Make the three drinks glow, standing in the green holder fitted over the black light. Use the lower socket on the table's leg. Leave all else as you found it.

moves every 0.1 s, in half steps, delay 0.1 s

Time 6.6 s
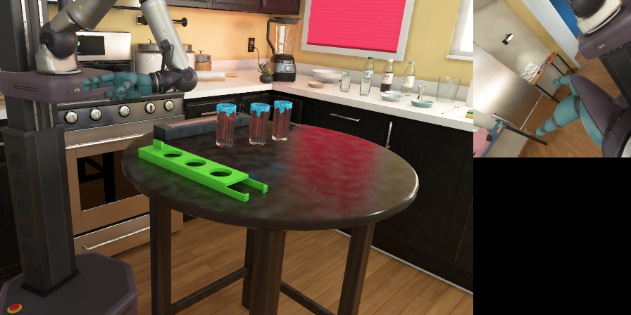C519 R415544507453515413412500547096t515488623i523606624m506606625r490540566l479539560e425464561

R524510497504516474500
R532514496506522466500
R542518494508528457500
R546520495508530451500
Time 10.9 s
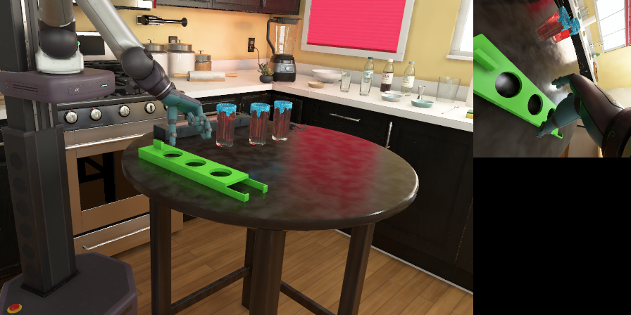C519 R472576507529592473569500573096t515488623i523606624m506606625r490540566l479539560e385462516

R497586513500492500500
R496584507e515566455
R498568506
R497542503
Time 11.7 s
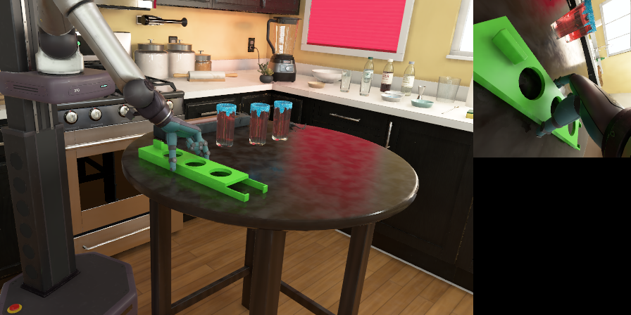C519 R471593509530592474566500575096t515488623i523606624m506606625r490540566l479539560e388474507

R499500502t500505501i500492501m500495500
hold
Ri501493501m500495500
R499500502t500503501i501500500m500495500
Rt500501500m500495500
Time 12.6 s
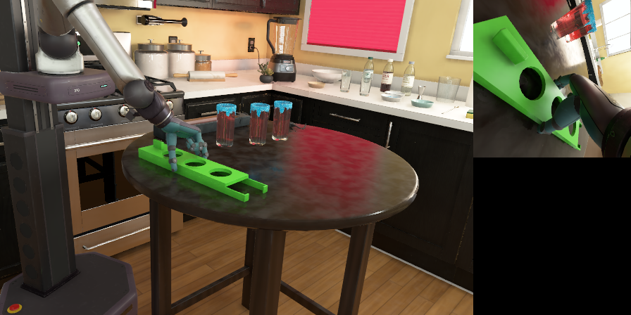C519 R471594509530592474566500575091t515492624i524599625m506596625r490540566l479539560e388475507

R497496500t501526503i499488502m500490500r500500497l500500497
R499480502t501534501i499485502m500485499l501500497
R499456502t501530501i499484502m500484499r500500497
R500420503m500483499r500500497l501501497
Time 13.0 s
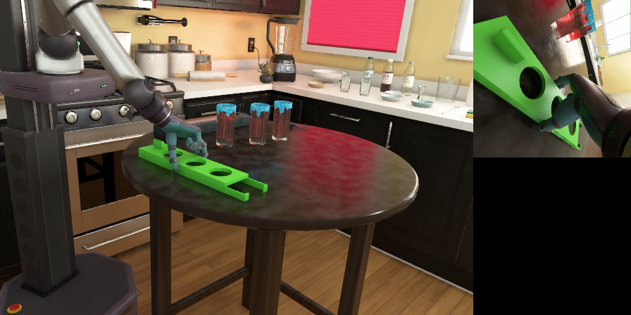C519 R471592509529592474566500575085t515497625i524597626m507596625r490540563l479539557e387473508

R499390502
R498366509500498500500r500500497l500500498
R497356516500496500500r500500497l500500498e484400595
R497356537500486500500
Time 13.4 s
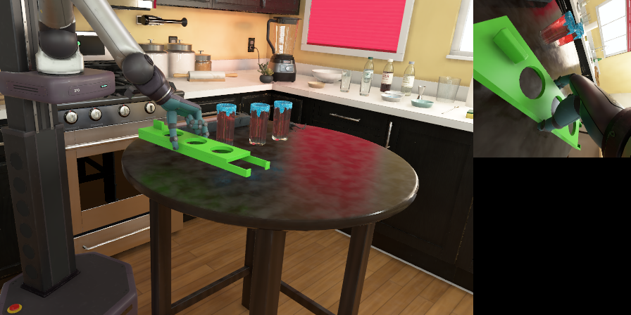C519 R471569510530592475565500576085t516497625i524597626m507596625r490540559l479540554e384458519

R496366560500476500500r500501497l500501498
R495392588500462500500
R491418611500452500500
R490450630502444501500t500529500m499484499r500501499l500501499
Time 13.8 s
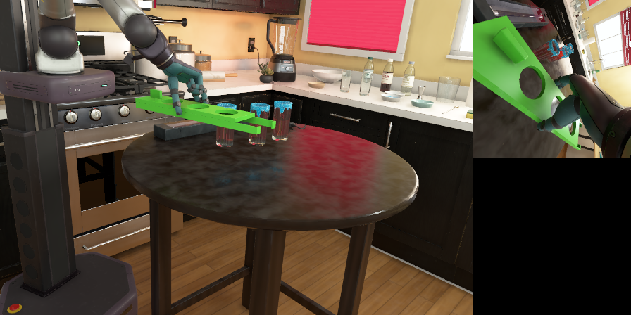C519 R471553522534592480550500586085t516497625i524597626m507596625r490541557l478540552e381447533

R490472640502440501500
R491488644500438500500
R491494644500436500500r499502499l500501499
R490498645500436500500e534502519
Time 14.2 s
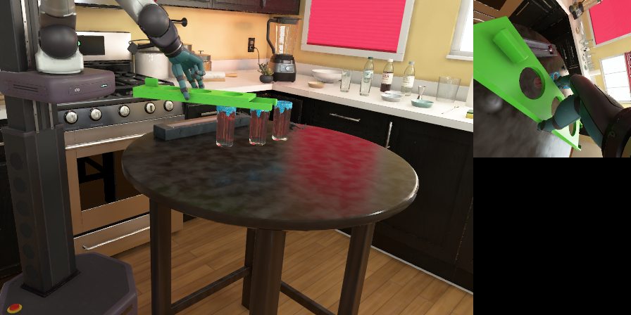C519 R470550546539592493518500598085t516497625i524597626m506596625r490542556l478542551e383445537

R490498645500436500500
R492498647502438501500
R493496645500438500500
R493498645502438501500
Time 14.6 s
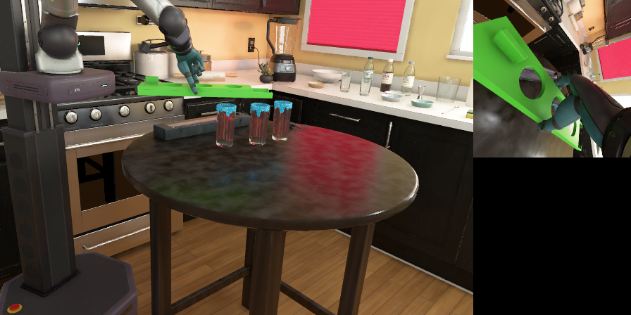C519 R469550570539592507482500598085t516497625i524597626m506596625r490543556l478542551e389446540

R493500642500438500500t499530501i500485501
R491516641500438500500
R492534634500442500500
R493566618502448501500
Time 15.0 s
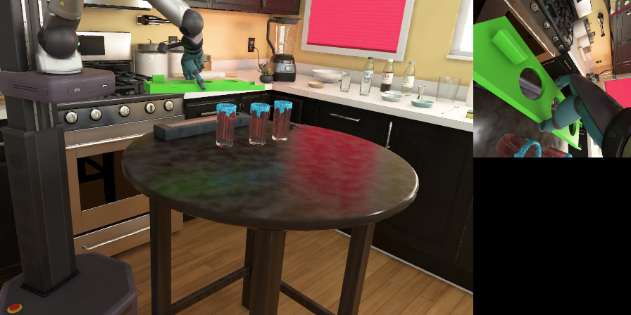C519 R468553594534592519449501586085t515496625i524596625m506596625r490543556l478542551e401450543

R495592597503458500500e603568516
R496610565501472498500
R494614540501482498500
R494598519
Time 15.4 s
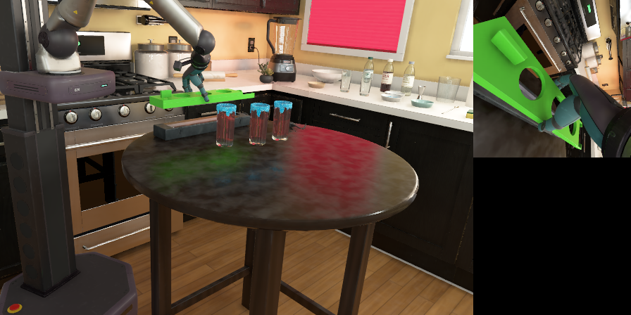C519 R468570608529592526433500574085t514496625i524596625m506596625r490543556l478542551e417462545

R495574506500496500500
R496542502
hold
hold
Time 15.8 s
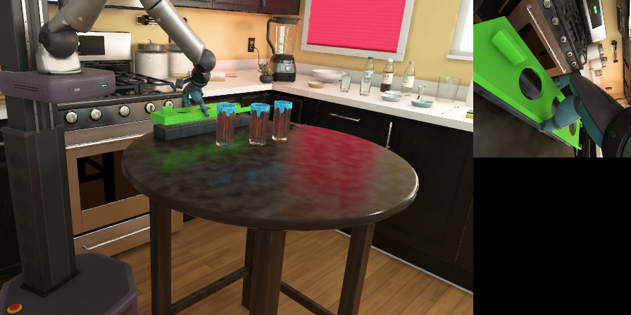C519 R468580609528592527431500573085t514496625i524596625m506596625r490543556l478542551e422469544

R497498497t502530501
hold
hold
hold
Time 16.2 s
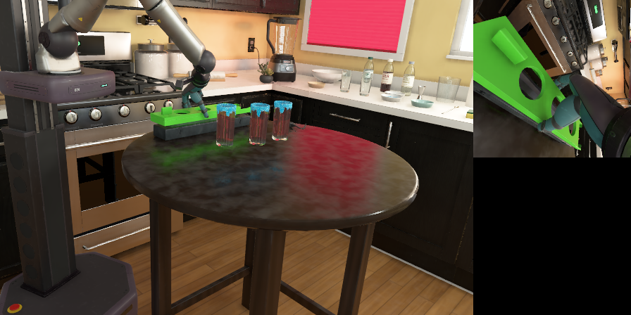C519 R468580609528592527432500573085t515496625i524596625m506596625r490543556l478542551e422469544

hold
R497496497
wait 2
R498498496
R500502494
R502506494500500503500
R502508494
R501510496
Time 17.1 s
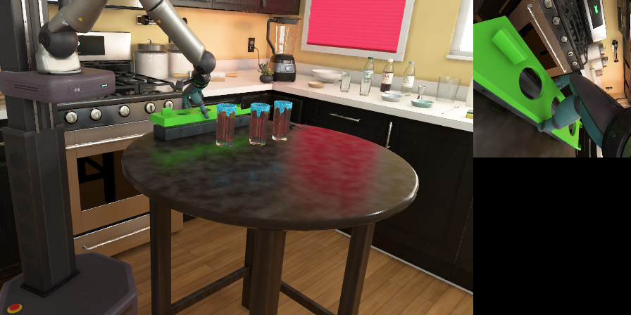C519 R469581608527592527432499573085t515496625i524596625m506596625r490543556l478542551e423470543

R497510497
R496510499
R497510500
R497512500
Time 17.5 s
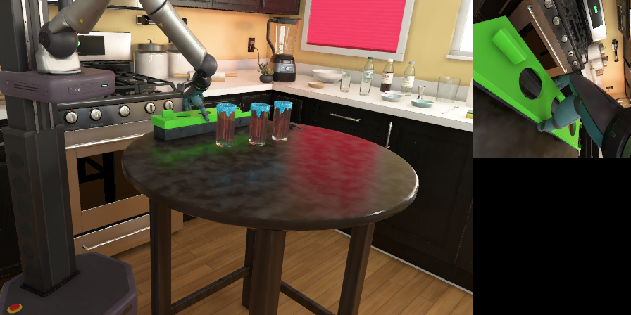C519 R469583608527592527432499573085t515496625i524596625m506596625r490543556l478542551e424472543

R498512499
R497512497
R497510497
R497510497
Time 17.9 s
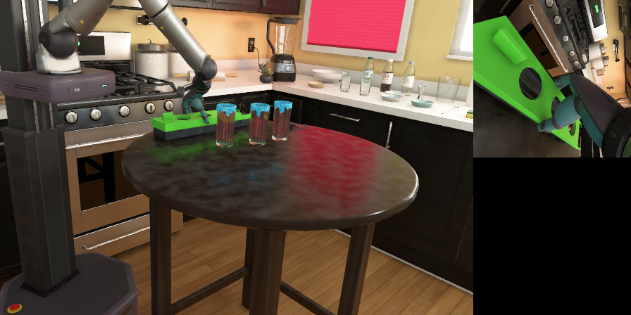C519 R469586608527592527432499573085t515496625i524596625m506596625r490543556l478542551e426473543

R497510500
R497506500
hold
hold
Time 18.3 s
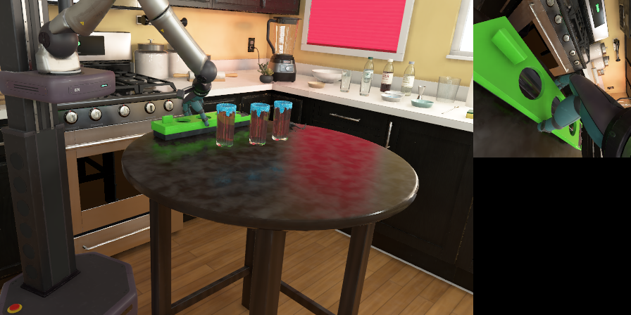C519 R469588608527592527432499573085t515496625i524596625m506596625r490543556l478542551e426475543

R497496497t500527501i499487501m499486499
Rt500512501i500494501m500494500
Rt500499500i500501500m500501500
R498494499t500497500i500503500m500503500
R497476500t500496500i500504500m500505500
R497452500t500496500i499503501m500507500r500499502l500499501
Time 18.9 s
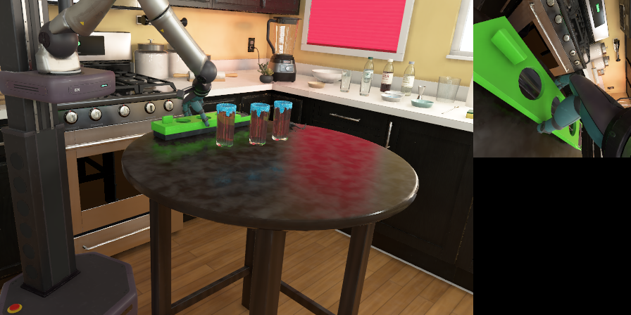C519 R469587608527592527432499573091t515493624i524599625m506598625r490543556l478542551e426474543

R496416499i499504500m500505500r500498506l501497503e463446512
R498386499t500499500m500502500r500499505l501498506e449428516
R501364498t500501501r500499503l501499504e438422520
R507360498500502500500r500500502l500500502e438428520
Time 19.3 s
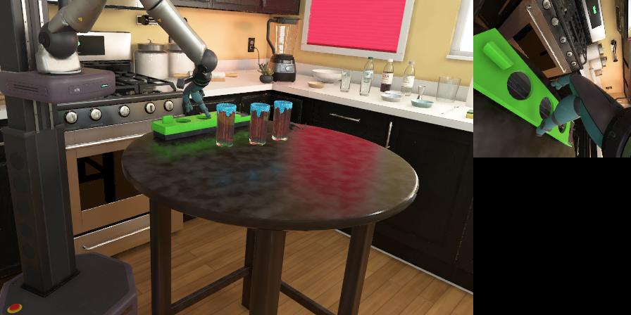C519 R469573608527592527432499573096t515490624i524604625m506603625r490541561l478540555e418463545

R527380497501510498500r500500502l500500502e453448517
R552410492501518498500r500500502
R590448488501530498500r500500502
R619478485501538496500r500500502l501500502
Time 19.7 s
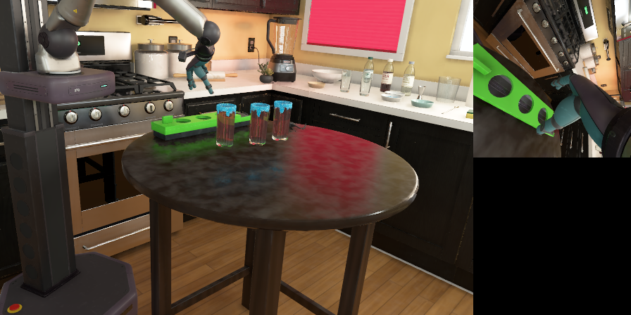C519 R474555607529592525436499577096t515491624i524603625m506603625r490541563l478540557e413457547

R641498482501546496500r500500502
R649506481500550494500
R653508482500552494500r500499501
R655508484501552493500
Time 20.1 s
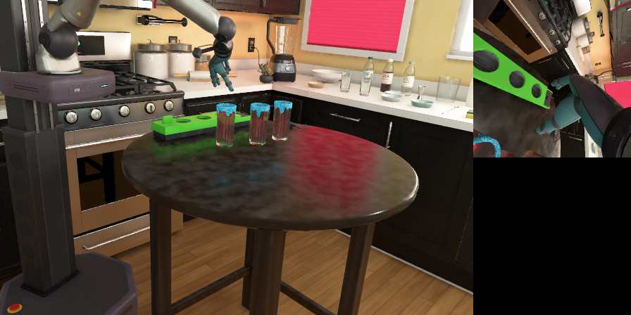C519 R498554604536592517458500591096t515491624i524603625m506603625r490541565l479540559e421464549

R656508482501552493500
R655508481501550493500
R650508483501550493500
R642508483501546493500
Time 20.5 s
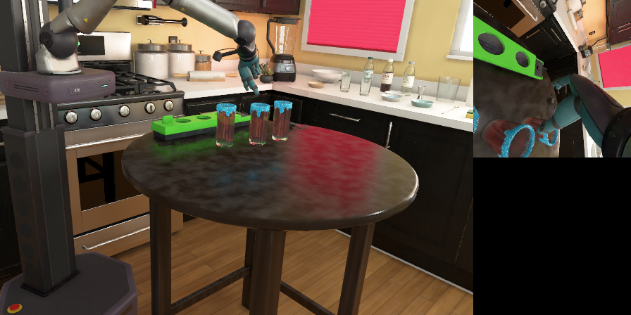C519 R524555601542591506485500599096t515491624i524603625m506603625r490540566l479540559e431475555

R617506488501540493500
R586504490500530494500
R551502494
hold
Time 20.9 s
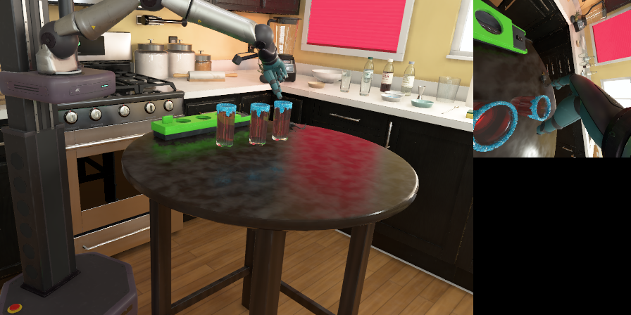C519 R543557599544590497507500600096t515491624i523603625m506603625r490540566l479540559e438485561

R505500497500504497500
R498498499
hold
hold
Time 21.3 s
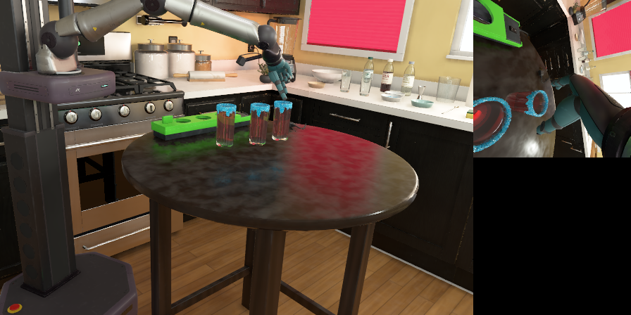C519 R545557598545589496509500600096t515491624i523603625m506603625r490540566l479540559e438485561

R496514499t500507501i500496501m500495500
R494532498e507514504
R494554498i500497500m500495500
R496564499t499504500i500501499m500495500
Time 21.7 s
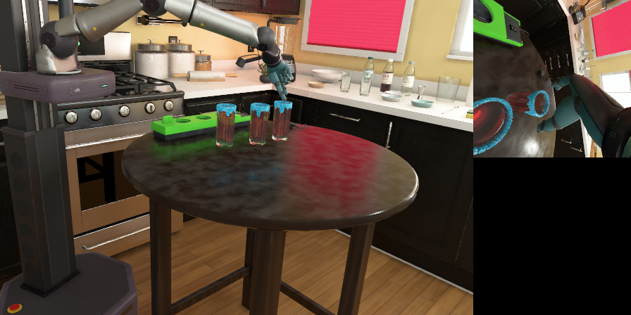C519 R545560598545589496509500600086t516497625i523597627m506599625r490540566l479540559e439487561

R496564499i501503498m500495500
R496552499t500503500i501507498m500495500
R496532499t500503500i501509498m500495500
Rt500503500i500508498m500495500
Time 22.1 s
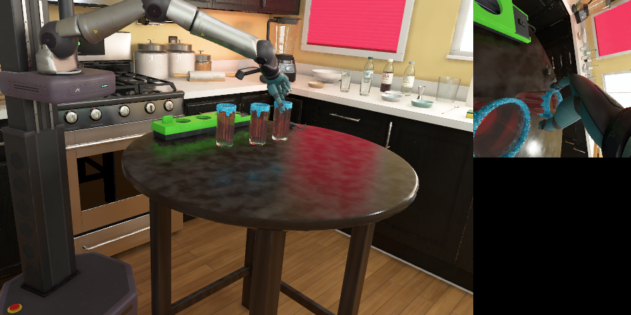C519 R545570598545589496509500600080t515500625i524597627m506593625r490540566l479540559e440491561

Rt500503500m500495500
Rt500503500m500495500
Rt500503500m500495500
Rt500503500m500495500
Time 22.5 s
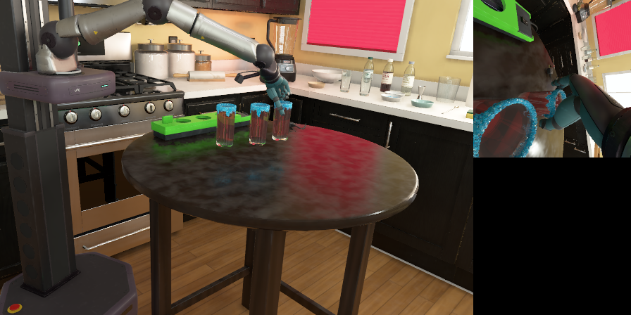C519 R545571598545589496509500600076t515504625i524604625m506587625r490540566l479540559e440491561

Rt500503500m500495500
Rt500503500m500495500
Rt500503500m500495500
Rt500503500m500500499
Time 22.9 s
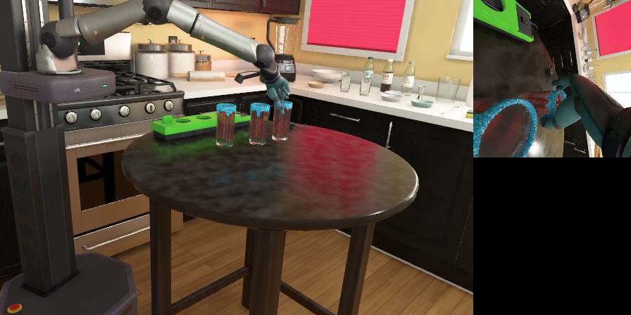C519 R545571598545589496509500600070t515508625i524604625m506582626r490540566l479540559e440491561

Rt500503500m500501500
Rt500499500m500499500
Rt500505499i500496501m500494499r500500499
Rt501514499i500492502m500490498r500500497l500500497
Rt501519498i500490502m500488497
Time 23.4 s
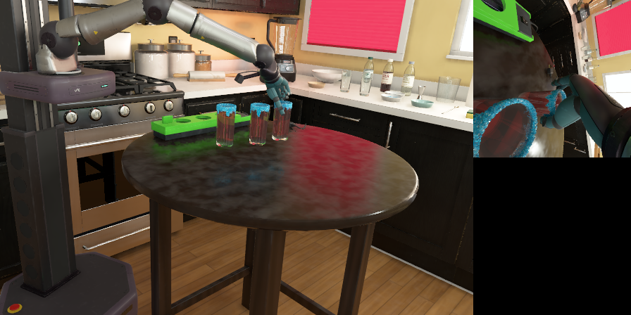C519 R545571598545589496509500600067t515510624i523601626m506582625r490540565l479540559e440491561

Rm500489498r500500497
Rt501519498i500494501m500486498r500500497l501501498
Rl501501498
Rm499485497r500500497l501501498
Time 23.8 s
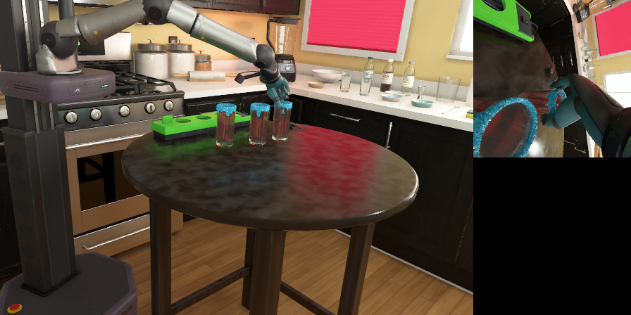C519 R545571598545589496509500600060t516512624i523592628m507582626r490540561l479540555e440491561

Rr500501497l500500498
R496498502
Rr500501498l500500498
hold
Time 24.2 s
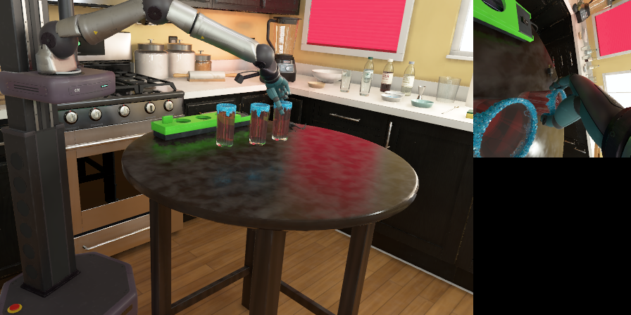C519 R545571598545589496509500600059t516512625i523590628m506582626r490541558l479540553e440491561

R496498502
Rt499518498r500501498l500501499
hold
hold
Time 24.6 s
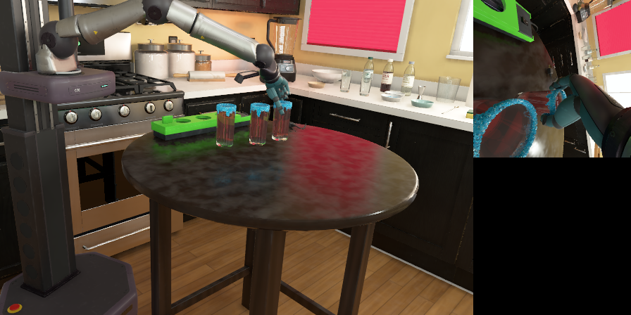C519 R545571598545589495509500600059t515512625i523590628m505582626r490542557l478541552e440491561

R497480500
R497462500
R497430500
R492406501500498500500
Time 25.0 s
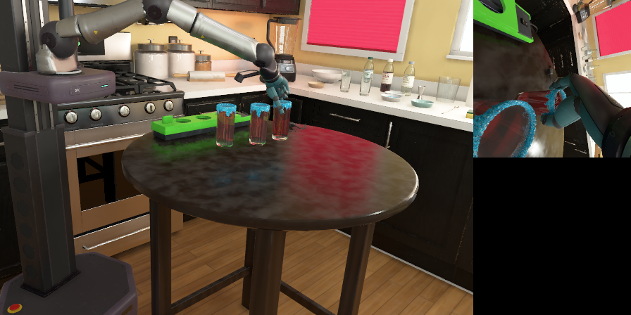C519 R545569599545589496509500600058t516513625i523590628m506582626r490542556l478542551e440489561

R478396507
R460404518500494500500
R436426531500492500500
R415448543500488500500t497517497m501484496r500501500
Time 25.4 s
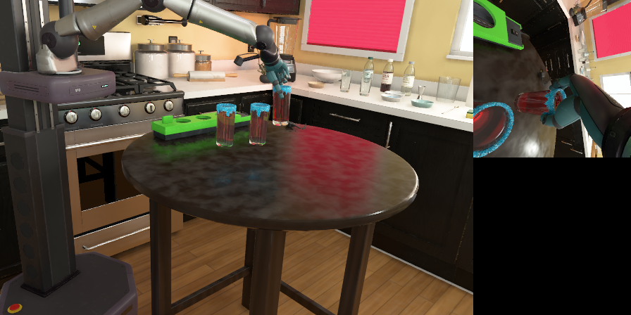C519 R541554600545589496507500600058t516513625i523590628m505582626r490542556l478542551e434478561

R399470552500486500500
R389484557502486501500
R385492559502484501500
R384494560502484501500e452444498
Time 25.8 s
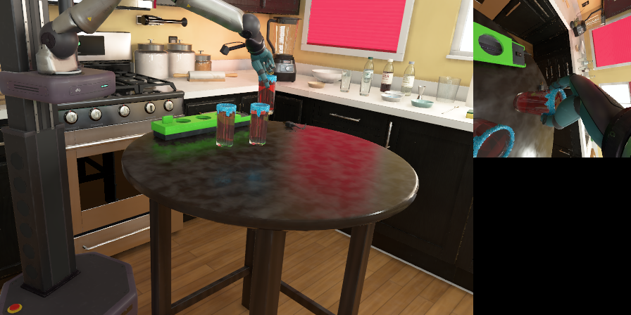C519 R525549609545589500500500600059t516513625i523590628m507582626r490543556l478542551e426466559

R384494560500484500500e455448500
R382496562500484500500e455452503
R384496560500484500500e457458500
R389498557500484500500e462464501
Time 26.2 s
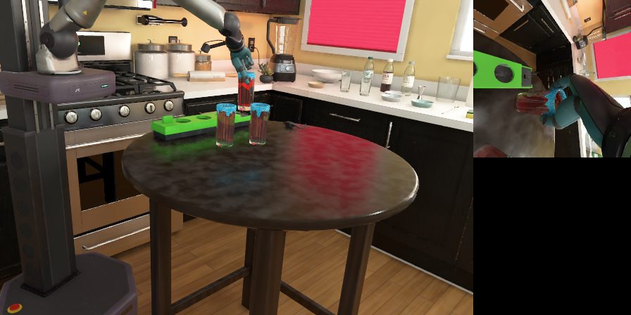C519 R507549620545589504491500600059t516513625i523590628m507582626r490543556l478542551e418457559

R405508548500488500500e476476500
R425518538500490500500e489490498
R451530523e504504495
R472532510e512514495
